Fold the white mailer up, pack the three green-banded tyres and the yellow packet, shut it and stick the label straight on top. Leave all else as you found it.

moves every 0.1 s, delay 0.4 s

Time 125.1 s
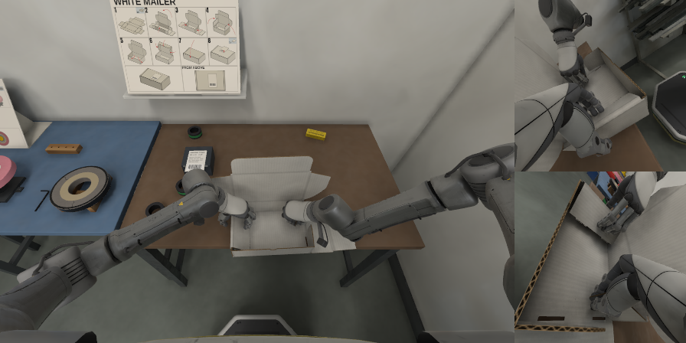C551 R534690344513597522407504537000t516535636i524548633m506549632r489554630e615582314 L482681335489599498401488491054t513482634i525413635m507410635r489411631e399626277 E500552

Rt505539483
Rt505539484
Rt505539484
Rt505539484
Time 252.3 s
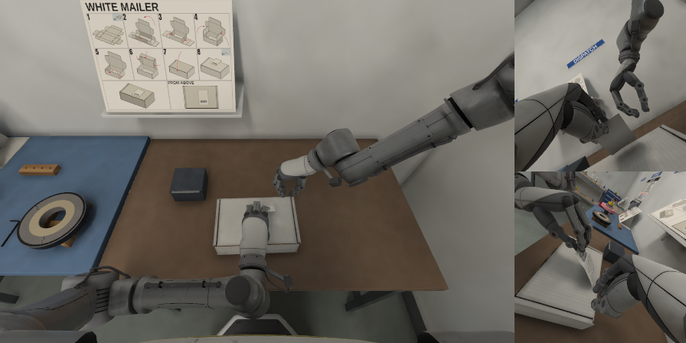C552 R525653349497600494401498514010t516537634i525564635m506564635r488565631e606540325 L504647329504557582503582443000t517457634i525445634m505447633r489452629e413636268 E500552

L501502499500503504500t495475489i498516493
L501505497t495475489i498515493
L500508495t495474488i497511494m501509495
L500511492t495474488i497510495m501508495
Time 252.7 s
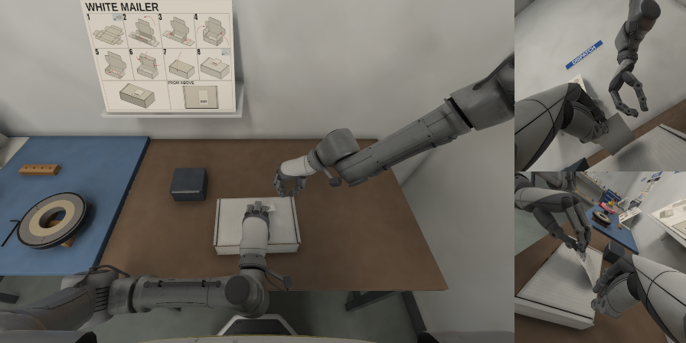C552 R524653349497600494401498514010t516537634i525564635m506564635r488565631e606540325 L504648329504557582500582443000t517457634i523445635m506447634r489452629e412635269 E500552

L500514490t495474488i497508496m500510494e501502496
L500515490t495475489i497511495m498512493
L500515491t495475489m499512493
L500516493t495475489
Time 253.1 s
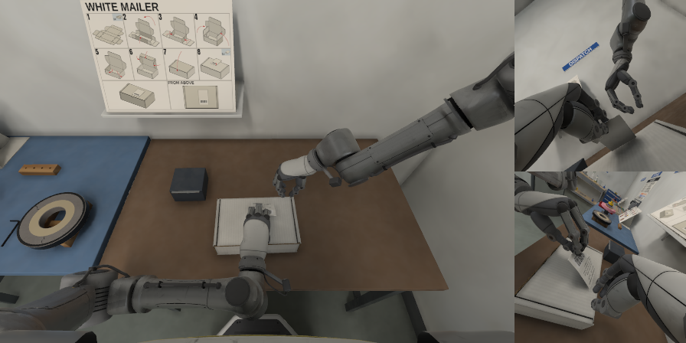C552 R525653349497600494401498514010t516537634i525564635m506564635r488565631e606540325 L505650328504557582496582443000t517457634i525446634m507446634r489452629e412635269 E500552

L499516494t495475489i497513494m497512493
L499515495t494475489m501508496
L499512496t494475489m500509495
L500507498t495475489m497512493
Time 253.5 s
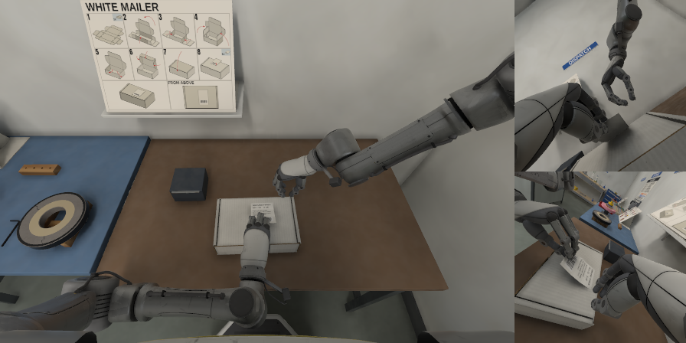C552 R525653349497600494401498514010t516537634i525564635m506564635r488565631e606540325 L505657325504557582496582443000t517457634i525445634m506446634r489452629e413637266 E500552

Lt494475489m500510494
L499500499t494475489m499511494
Lt495474489m496513492
R498499498 Lt495474489
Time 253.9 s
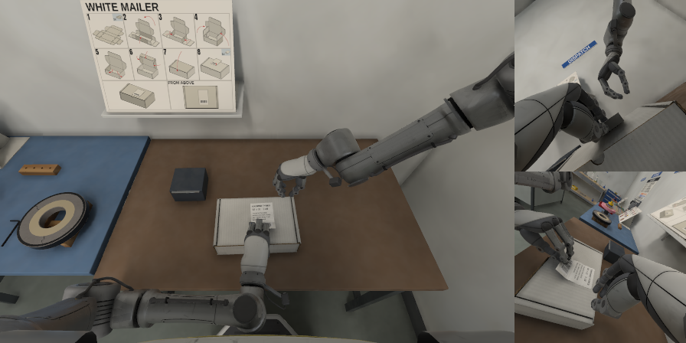C552 R525653349497600494401498514010t516537634i525564635m506564635r488565631e606540326 L505663323504557582496582443000t517457634i525445634m506446634r489452629e414638264 E500552

R491500497500499500500 Lt495474488
R481502495 Lt495474489m497512493
R466504492500499500500 Lt495474488
R456506489500499500500 Lt495474488m498511493r500501499
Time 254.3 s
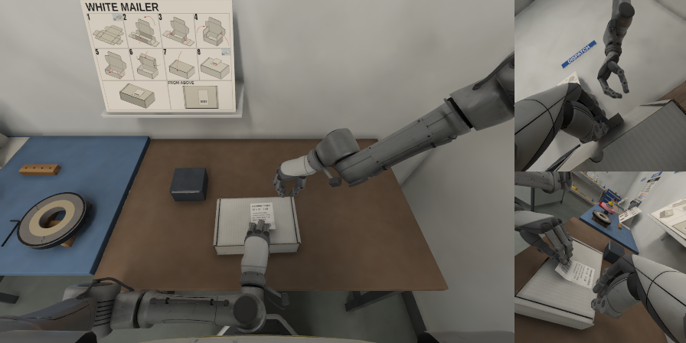C552 R524653349497600494401498514010t516537634i525564635m506564635r488565631e606540326 L505663323504557582496582443000t517457634i525445634m508447633r489452629e414638263 E500552

R460514491500499500500 Lt495474488
R472522493 Lt495474489m500509495
R486523496501499501500 Lt495475489m503503499
R497520498 Lt494475489m502505498
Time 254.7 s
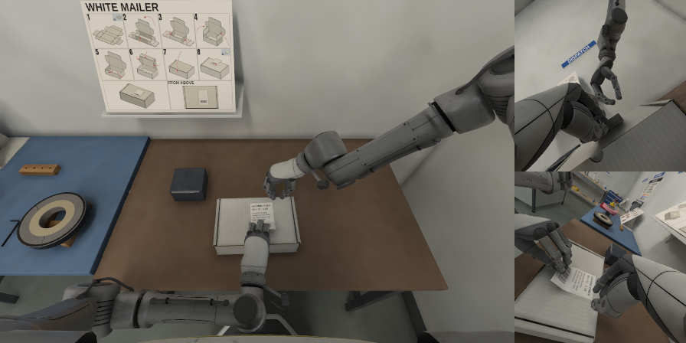C552 R514655347498600494401498513010t516537634i525564635m506564635r488565631e602544328 L505663323504557582496582443000t517457634i524445634m507447633r489452629e414638263 E500552

R501515499 Lt494475489m500509495
R502511499 Lt494475489
R501506499 Lt494475489
R501506499 Lt495475489m498511494r500499501
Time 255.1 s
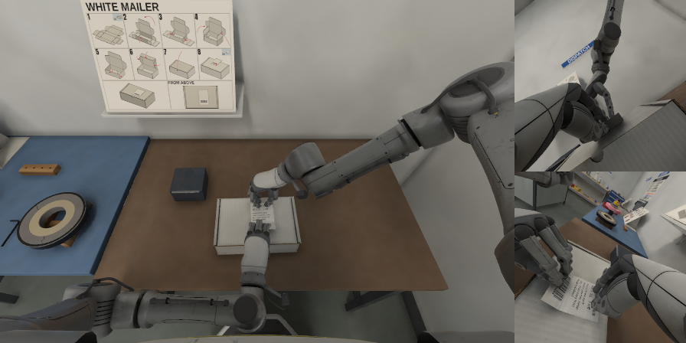C552 R505663344498600494401498511010t516537634i525564635m506564635r488565631e596556330 L505663323504557582496582443000t517457634i525445634m506446634r489452629e414638263 E500552

R501506496m500501501 Lt495475489
R502506493 Lt495475489m500509495
R502506489m500502501 Lt494475489m504504498r500499500
R502506486 Lt494475489
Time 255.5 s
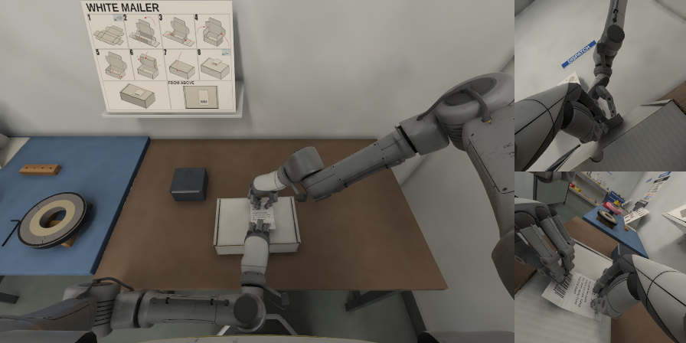C552 R504666345497600494401498511010t516537634i525564635m506563635r488565631e596560330 L505664323504557582496582443000t517457634i525445634m507446634r489452629e414638264 E500552

R501505485 Lt494475489m501508496r500501500
R501505485t499498501m501503502 Lt494475489m499510494r500501500
R501505486t499497501 Lt494475489m499511494
R501506488m501504502 Lt494475489m500509495r500502499
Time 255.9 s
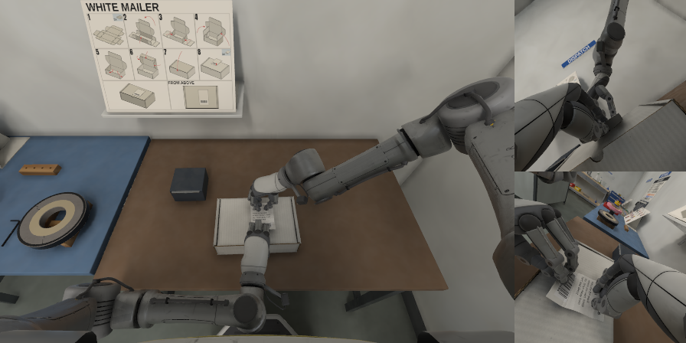C552 R505666343497600495401498511008t517539634i525564635m506562634r488565631e598561329 L505664323504557582496582443000t517457634i525445634m506446634r489451629e414638264 E500552

R501506490t499495502m500503502 Lt494474488
Rm500503502 Lt494474489m499510495
Rt499494502 Lt494474489
Rt499493502 Lt494474489m500509495
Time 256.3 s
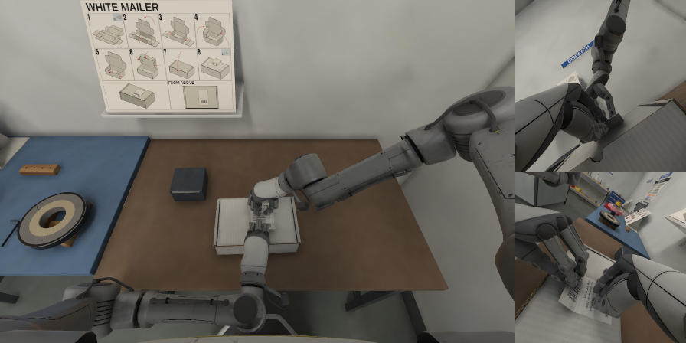C552 R505666338497600495401498511007t517540633i525563635m507563635r488565631e601564327 L505664323504557582496582443000t517457634i525445634m506446634r489451630e414638263 E500552

Rt499492502 Lt496481493i498509496m501506497
Rt498491502 Lt498493498i499503499m501502499r500501500
Lt500500499i500499500m499500500r500499500
Rt498490502 Lt500501500m500499500
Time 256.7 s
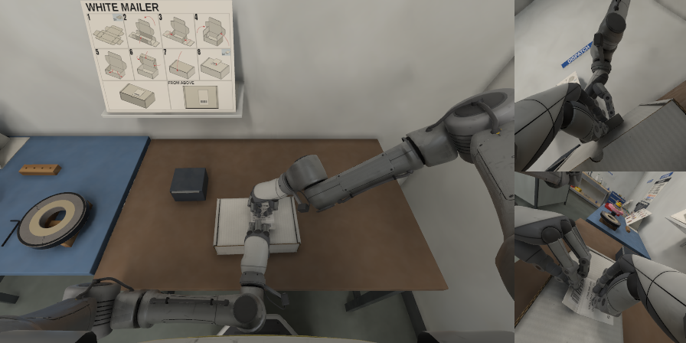C552 R505666338497600495401498511007t517541634i525563635m507564636r488565631e601565327 L505664323504557582496582443000t517457634i525445634m504447634r489451630e414638264 E500552

Li500499500m499499500r500499500
Rt498490502 Lt500501500i500499500m500499500r500499500
Rt498490502m500503502 Lt500502500i500497500m499497500r500497500
Lt499507499i500493500m500492500r500492500
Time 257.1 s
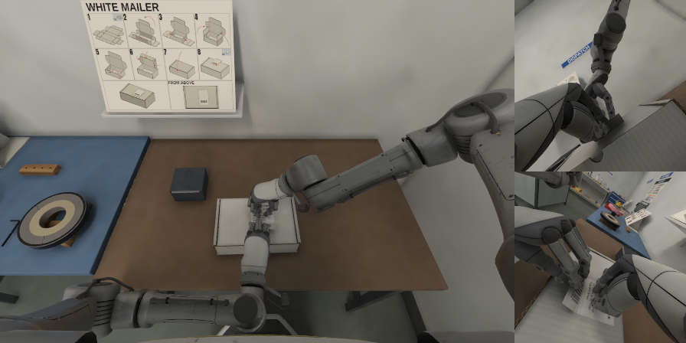C552 R505666337497600495401498511007t517540634i525563635m507563635r488565631e601565327 L505664323504557582496582443000t517458634i524444635m505446634r489450630e414638264 E500552

Rt498489502m500504502 Lt499507500i500493501m501491501r500492500
Lt499507500i500494501r500491501
Lm501496501r500492501
Rt498489502 Lm501498500
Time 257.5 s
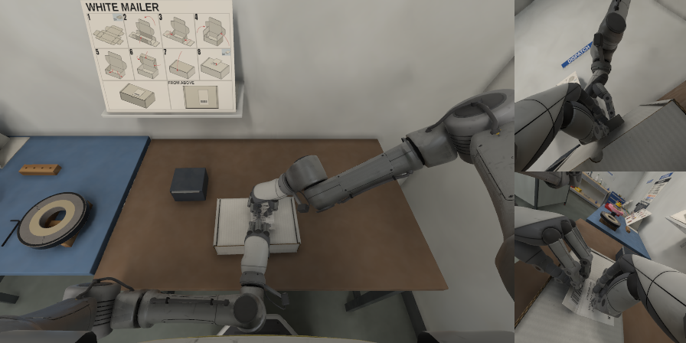C552 R505666337497600495401498511008t517539634i525563635m506563635r488565631e601565326 L505664323504557582496582443001t517460634i524442634m504443634r489447630e414638264 E500552

hold
Lt500501500r500499500
hold
Rt498489502 Lt500499500
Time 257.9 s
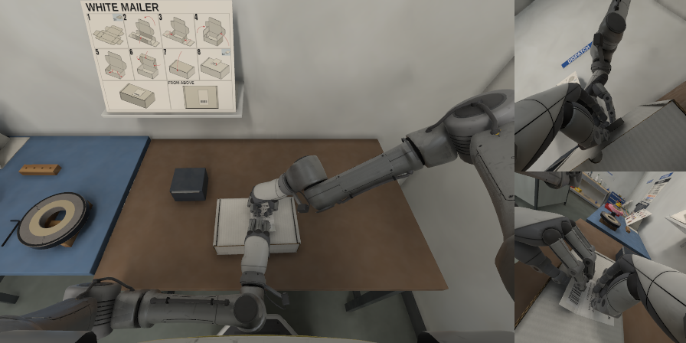C552 R505666337497600495401497511009t517538634i525563635m506563635r488565631e601565326 L505664323504557582496582443016t516467634i524435635m506435635r489436631e414638264 E500552

hold
Rm500505501
L500499501
Rt498489502m501505502 L500498503t500499500
L500497504
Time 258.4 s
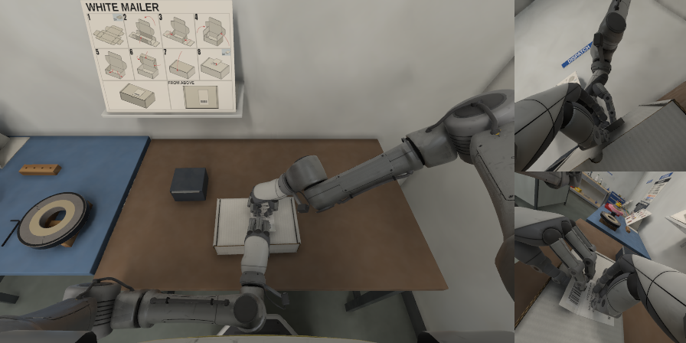C552 R505666337497600495401497511009t516538634i525563635m506563635r488565631e601565326 L505663323504557582496582443016t516467634i524435635m506434635r489434631e414638264 E500552

L500498505
hold
L500500501
L500500498
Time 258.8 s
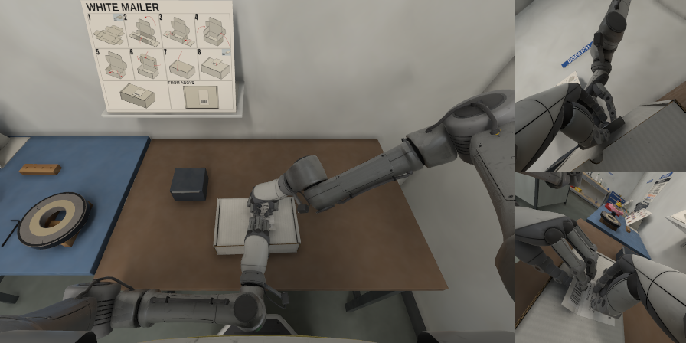C552 R505666337497600494401498511010t516537634i525563635m506564635r488565631e602565327 L505663324504557582496582443015t516466634i524435635m506434635r489434631e414638264 E500552

L500500495t499503501
Rm500503503 L501500493e500500501
L500499491
L500498490
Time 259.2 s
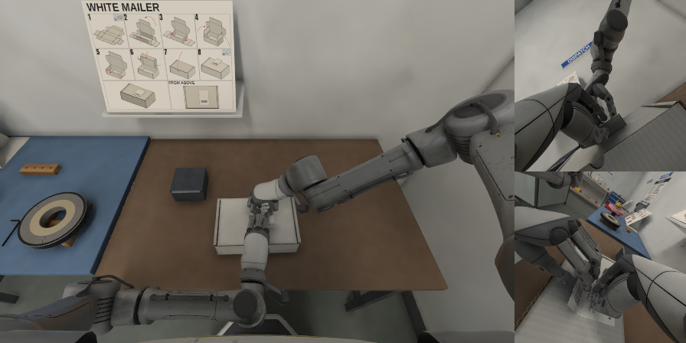C552 R505666337497600494401498511011t516537634i525563635m507564635r488565631e602565327 L505663325504557582496582443013t516463634i524435635m506434635r489434631e414638265 E500552

Rt499493501 L500498490t500497500
Rt499495501m500504502 Lt501496499
Rt499497501
Rt500498500 Lt501496498
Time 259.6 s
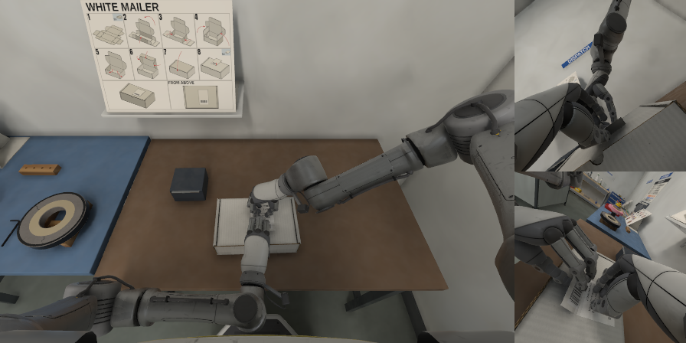C552 R505666337497600494401497511013t516535635i525563635m507564635r488565631e602565326 L505663323504557582496582443018t515468635i524435635m506434635r489434631e414638264 E500552

Rt500499500
Rt500500499 Lt501496499
Rt500501500 L500498499t501496499
Rt500502500 L500499502t501496499
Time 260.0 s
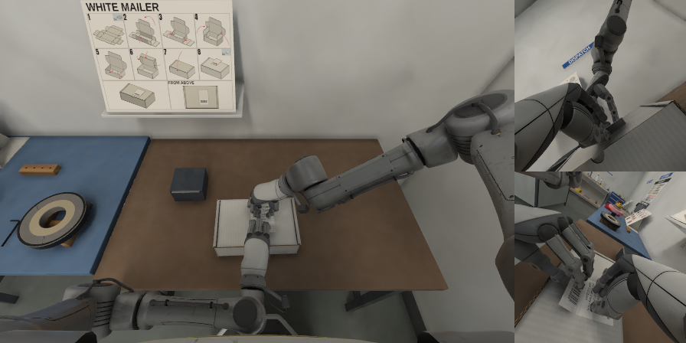C552 R505666337497600494401497511015t515532635i525564635m507564636r488565631e602565326 L505663322504557582496582443017t515468635i524435635m506434635r489434631e414638263 E500552

Rt501506499i500499499m499500500 L500499506
Rt501511497i500496499m500498499 L500499509
Rt501513497i499495499m500496499 L500500510
Rt501513496 L501501509t499503501
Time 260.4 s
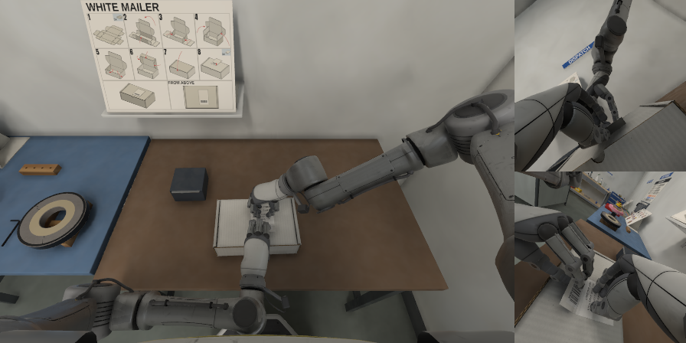C552 R505666337497600494401498511015t515532635i525564635m507564635r488565631e602565326 L505663322504557582496582443015t516466635i524435635m506434635r489434631e414638263 E500552

Rt500507498i500497499 Lt499506502
Rt499493502i501505501m500503502 Lt498509503
Rm500504503 L501501497t498511503
Rm500505503 L501502494t498512503
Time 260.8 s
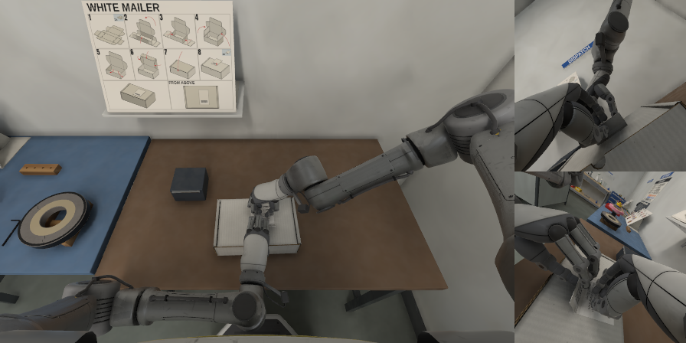C551 R505666337497600494401498511005t517540633i524560634m506562634r488565631e601565327 L505662325504557582496582443008t517459632i524435635m506434635r489434631e414637265 E500552

Rt499494502 L501502492t498512503
Rt499494502m500504503 L500501492t498511502
Rt499494502m500505503 L500501493t498508502
Rt499493502 L499500493500500501500
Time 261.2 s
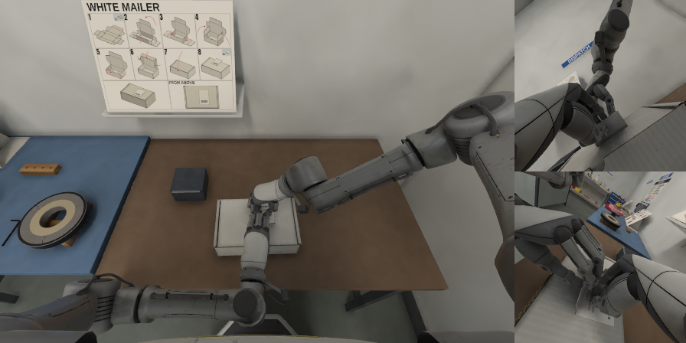C552 R505666337497600495401497511002t517543633i525561634m506561633r488565631e602566327 L505662326504557582497582443007t517458632i524435635m506434635r489434631e414637266 E500552

Rt498492502m500505504 L499500494t500501500
Rt498491502 Lt500500499
Rt498491502m500506504 L499499496t500499499
Rt498491502m500507504 Lt500499499
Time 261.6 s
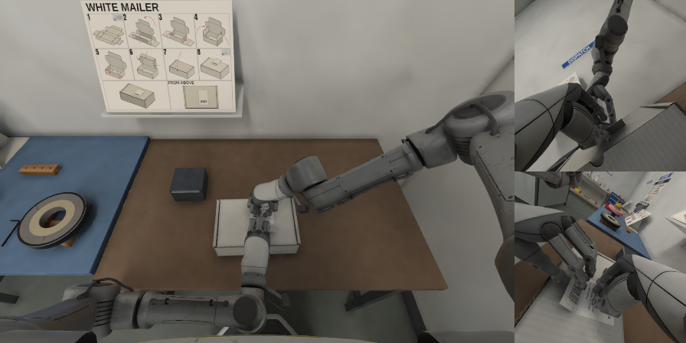C552 R505666337496600494401497511005t517541633i525564635m506562634r488565631e601566326 L505663322504557582496582443020t515471635i524435635m506434635r489434631e414638263 E500552

Lt500498499
Rm500508504 L499500499t501497499
L499501503t501496500
Rt499492502m501508504 L499502506
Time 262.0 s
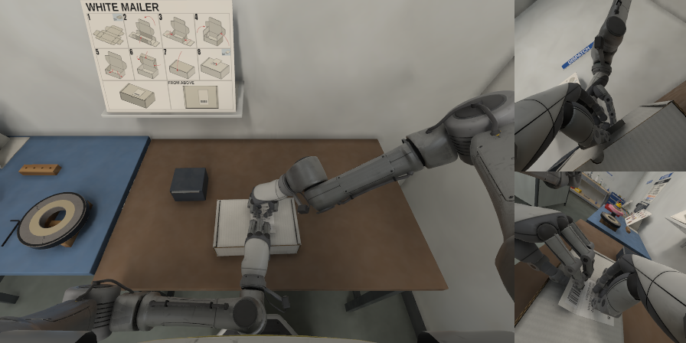C552 R505666337496600494401497511007t517539634i525564635m506562635r488565631e602566326 L505663322504557582496582443019t515470635i524435635m506434635r489434631e414638263 E500552

Rm501509504 L500502506e501498507
L500501504
hold
Rt498491501m500510504
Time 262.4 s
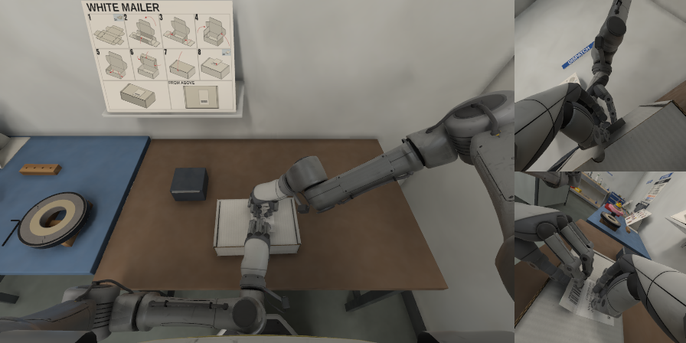C551 R505666337497600494401497511008t516538634i525564635m506562635r488565631e602566327 L505663322504557582496582443016t516467634i524435635m506434635r489434631e414638263 E500552

hold
hold
R502506500m501511504
L500500500
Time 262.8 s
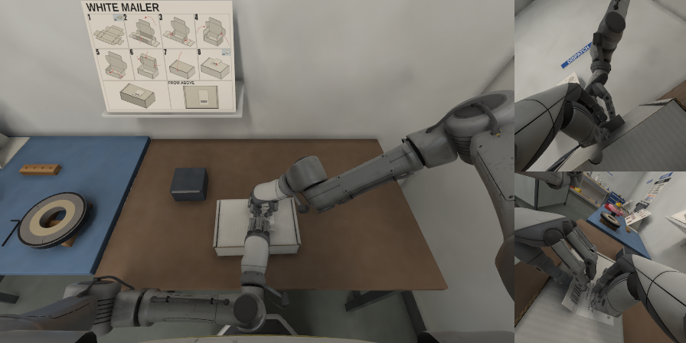C552 R505666337497600494401497511008t516538635i525564635m507562635r488565631e602565327 L505664324504557582496582443014t516465635i524435635m506434635r489434631e414638265 E500552

hold
Rm500511504
Rt499493501
Rt499493502m500511505
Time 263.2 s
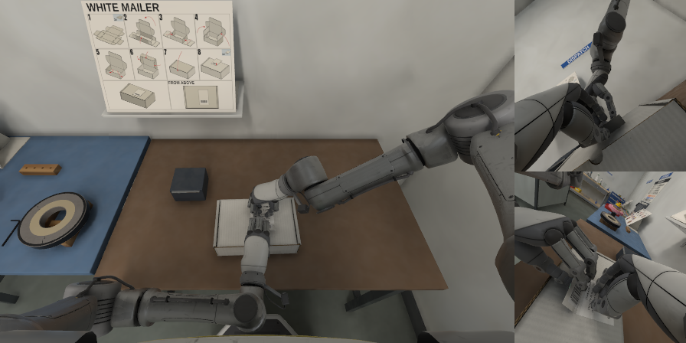C551 R505666337497600494401497511010t516536634i525564635m506563635r488565631e602565327 L505663324504557582496582443014t516465635i524435635m506434635r489434631e414638265 E500552

Rt499494502
Rm501511505 L500500499
L500499498
L500499496
Rt499494501 L500499494
L500500494
L500500495
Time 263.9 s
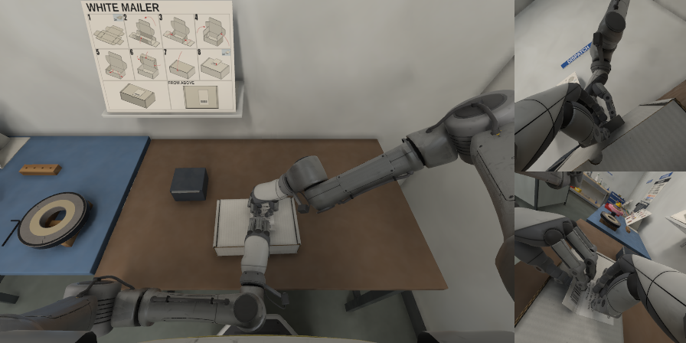C551 R505666337497600494401497511010t516537635i525564635m506564635r488565631e602565327 L505664324504557582496582443014t516465635i524435635m506434635r489434631e414638265 E500552

L500500496
hold
Rm500511505
Rt499495501
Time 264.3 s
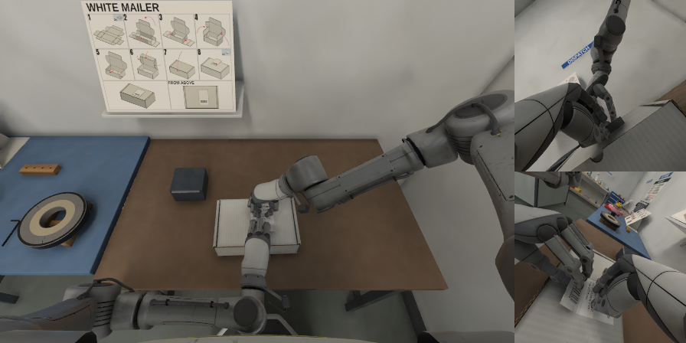C551 R505666337497600494401497511010t516537635i525564635m507564635r488565631e602565327 L505663322504557582496582443014t516465635i524435635m506434635r489434631e414638264 E500552

hold
L500499497
Rm501512505 L500498494
L499497490
L499496488
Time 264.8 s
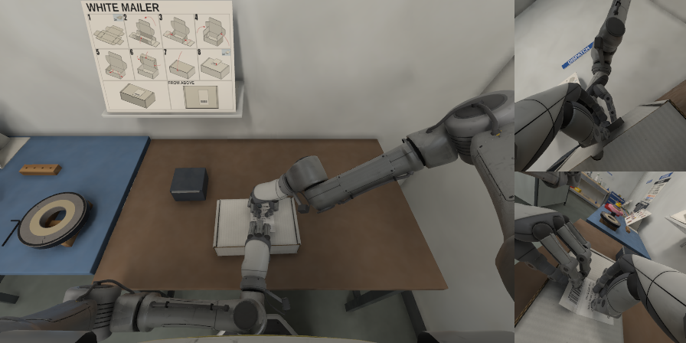C551 R505666337497600494401497511011t516537635i525564635m506563635r488565631e602565327 L505663321504557582496582443014t516465635i524435635m506434635r489434631e414638263 E500552

Rt499496501 L495490489
L488482491e486495500
L475478498e475489504
L461478507e462482507
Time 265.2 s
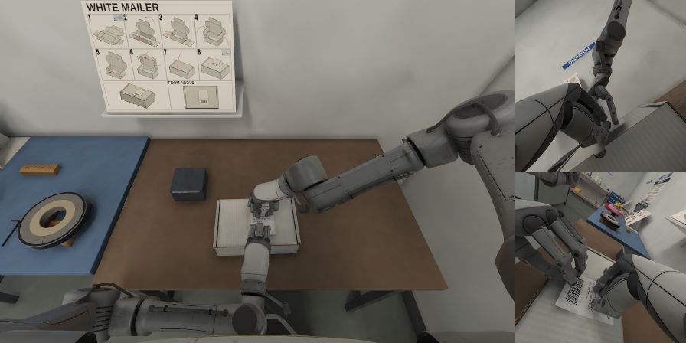C551 R505666337497600494401497511011t516537635i525564635m507564635r488565631e602565327 L505663318504557582496582443014t516465635i524435635m506434635r489434631e414639262 E500552

R501506499499500499500t499496500 L451481514499500500500e453475509
L446483517497500500500e450468509
R501506496 L444487517494499500500e449462509
R501506490m500512505 L442491517491499500500e449455509
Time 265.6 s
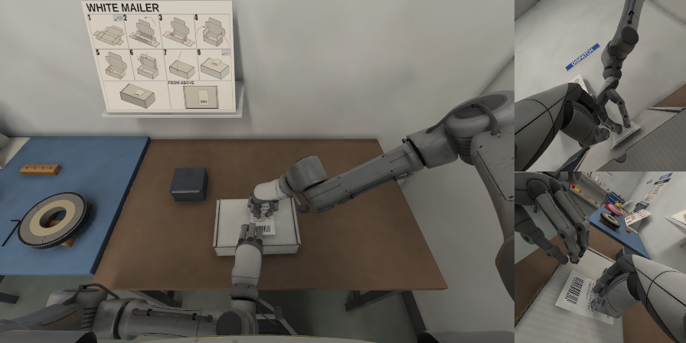C551 R505666337497600495401497511010t516537635i525564635m507564635r488565631e602566327 L498655316504558582496582443014t516465635i524435635m506434635r489434631e408637261 E500552

R501506483t500500501 L441494517489498500500e450449509
R502506477 L440495517487498501500
R503507476t500502500 L441496517487498501500
R502507475m501508504 L444496516488499500500
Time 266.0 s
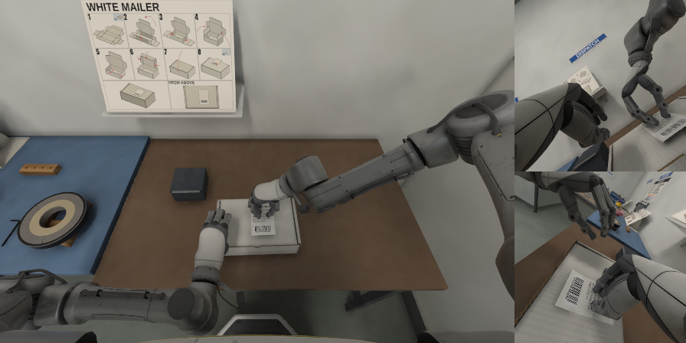C552 R505666337497600495401498511013t516534634i525564635m506564635r488565631e602565326 L475649322504563578496578437014t516465635i524435635m506434635r489434631e387623264 E500552

R502507476t500502499 L454496513490499500500
R503507479m502506504 L468497509492499501500
R503506484t500501500 L483498505495499501500
R503506490t500501500m501505503 L494498502
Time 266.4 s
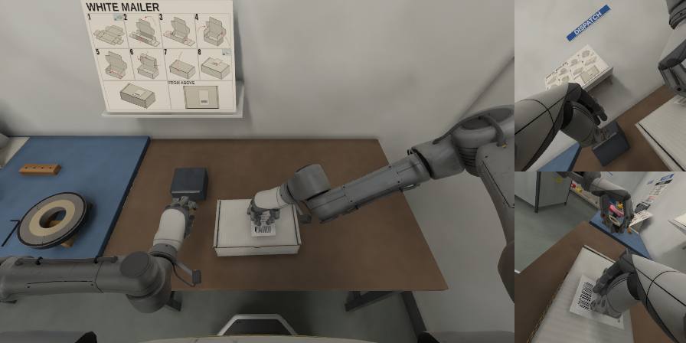C552 R506666329497600495401497512014t516535635i525564635m506567636r488565631e606570323 L450648328503576565497565424014t516465635i524435635m506434635r489434631e366600266 E500552

Rm501504503
hold
Rm501503503
hold
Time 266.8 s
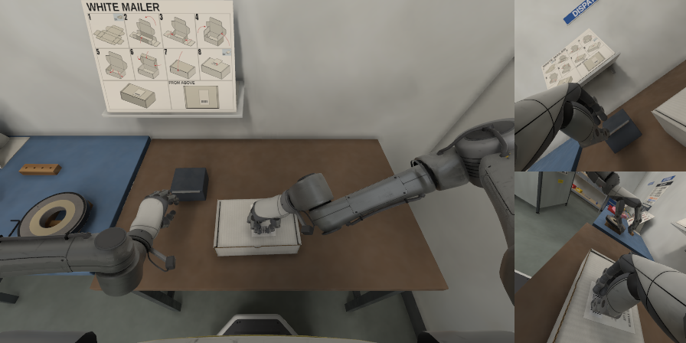C552 R506666323496600495401497511012t516537634i525564635m507567636r488565631e610574320 L438648331502582557498557418014t516465635i524435635m506434635r489434631e358583265 E500552

Rm501503503
Rm501503502 L502500498
Rm501502502
Rm500502502
hold
Rm500502502
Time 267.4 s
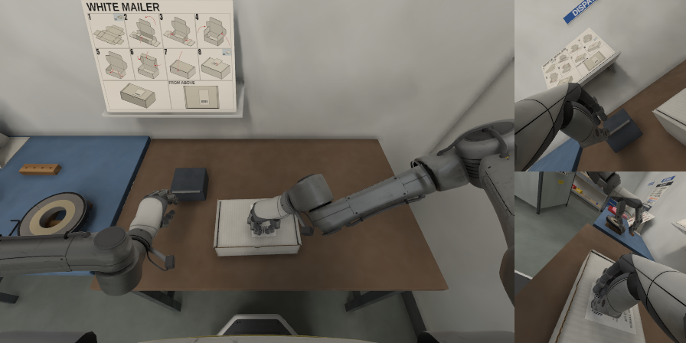C552 R506666323496600495401497511011t516537634i525564635m507566636r488565631e610575320 L438648331502582557498557418014t516465635i524435635m506434635r489434631e358582265 E500552

R503505498t500498500i500502500m500504502r500502500
R503499500t499495500i500506501m500508502r500505500
R502493505499501498500t499492500i500509501m500512502r500508500
R500489515t498490500i500510500m500514501r500510500
R499489524t498489500i500510500m500509498r500511500 L501499499
R499493528m500503498
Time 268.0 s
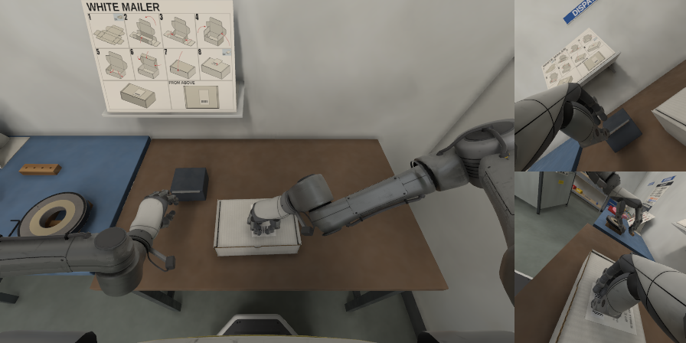C552 R506666323496600495401497511011t516537634i525564635m507565636r488565631e610574320 L438648331502582557498557418014t516465635i524435635m506434635r489434631e358583265 E500552

R499496529i500504500
R499498527
R500500525
R500504520
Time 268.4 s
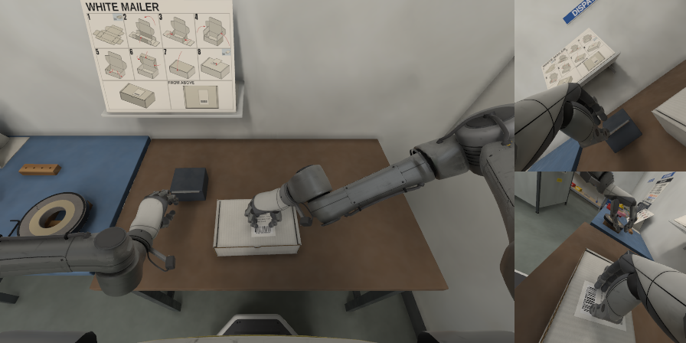C552 R506663328498600494401499512036t514526634i525576636m507580637r488577631e607568323 L438648331502582557498557418014t516465635i524435635m506434635r489434631e358583265 E500552

R501507514
R501509507
R502509502
R502506500
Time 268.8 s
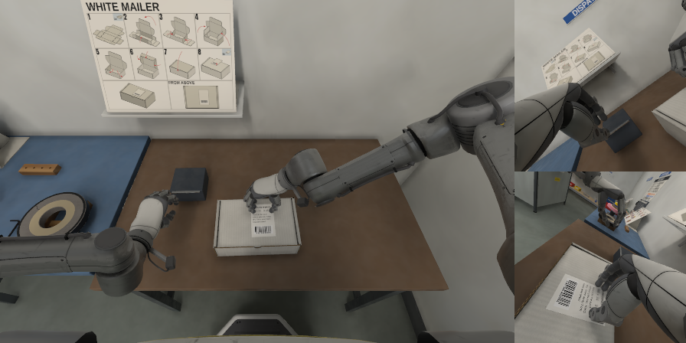C552 R505662339498600494401499512042t514522634i525580636m507580636r488580631e600560328 L438648331502582557498557418014t516465635i524435635m506434635r489434631e358583265 E500552

R502503498
R502503492500500500500
R503503484
R503504477
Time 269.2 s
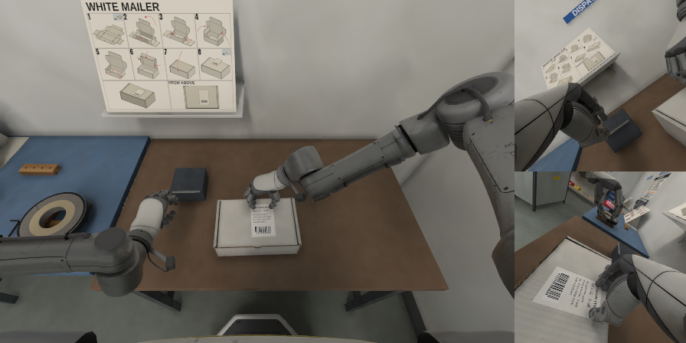C552 R505665344498600494401499512042t514522634i525580636m507580636r488580631e596560329 L438648331502582557498557418014t516465635i524435635m506434635r489434631e358583265 E500552

R503504473
R503504472e512515491
R502504472e510513492
R502504472t500500499
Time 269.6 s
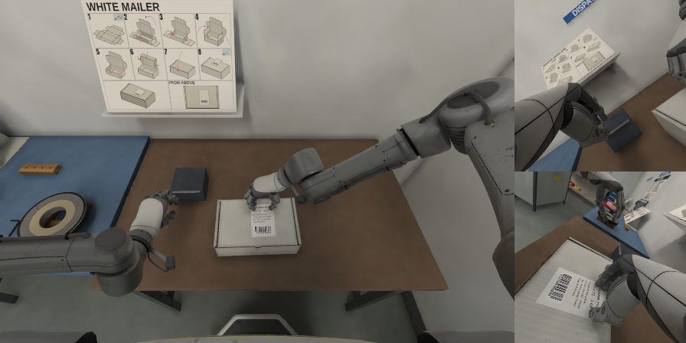C552 R505666343498600494401498512042t514522634i525580636m506579635r488580631e599562328 L438648331502582557498557418014t516465635i524435635m506434635r489434631e358583265 E500552

R502504473m500502501
R502504475
R502504478
R502503486m501503502
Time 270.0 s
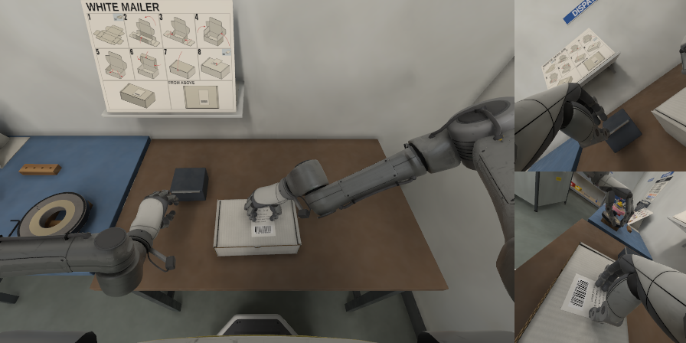C552 R505666332498600495401498512041t514522634i525580636m506579635r488580631e604568324 L438648331502582557498557418014t516465635i524435635m506434635r489434631e358583265 E500552

R502503493t500499501
Rm501503502
hold
R501502497t500498500i500502500m501506502r500502500 Lt500501500i500498500m500499500r500498500
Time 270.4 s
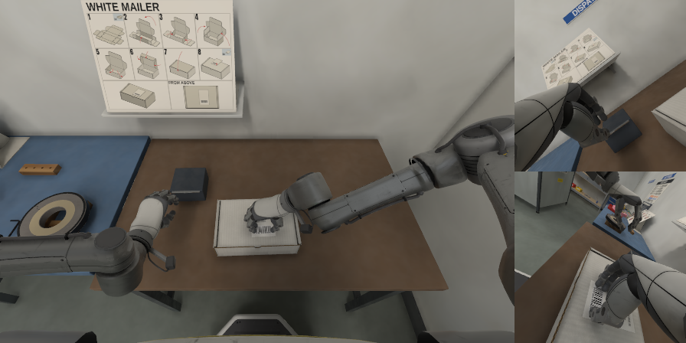C552 R506666323497600495401498512041t514522633i525580636m506578634r488580631e609574320 L438648331502582557498557418014t516465635i524435635m506434635r489434631e358583265 E500552

R501496497t499493500i500505500m501510502r500505500 Lt499505500i500495500m500495500r500495500
R502488498t498489500i500508500m501515502r500508500 Lt499508500i500492500m500492500r500492500
R508478501500503500500t499493500m500510500 Lt498510499i500490500m500490500r500490500
R517471504501506500500m499501499 Lt498511499i500489500m500489500r500489500
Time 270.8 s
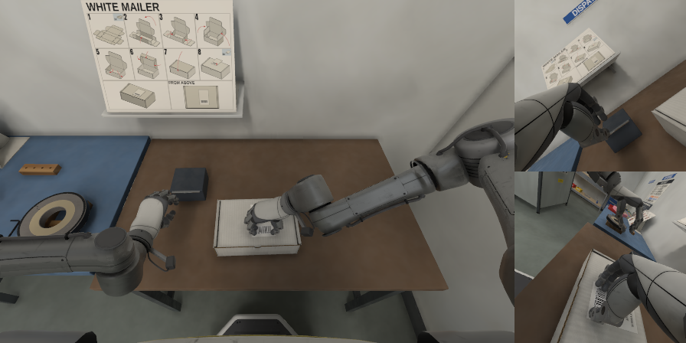C552 R506666322497600494401498512041t514522634i525580636m506579635r488580631e609574320 L438648331502582557498557418014t516465635i524435635m506434635r489434631e358583265 E500552

R534475509502511501500m499497499 Lt498511500i500489500m500489500r500489500
R549483514502515501500 Lt498511500i500489500m500489500r500489500
R558488516502518501500
R558489517503519501500
